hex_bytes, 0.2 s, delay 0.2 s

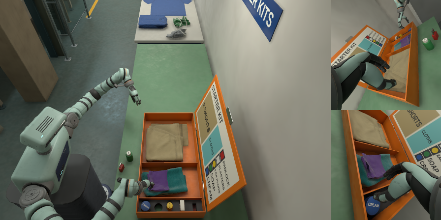R -107 1094 418, -6 100 -5, 79 8 60, 49, tips 13 9 104, 18 70 105, 3 70 105. L -192 996 967, 16 97 -20, -62 26 74, 32, tips 13 -17 104, 18 -62 105, 3 -62 105. Base. Camera 1238, 0 74 67, 100 0 0

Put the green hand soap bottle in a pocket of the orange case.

A3189F7C87C28068356188008008008008008008008008007FC804802800800800996800800800800800800800800800800800800
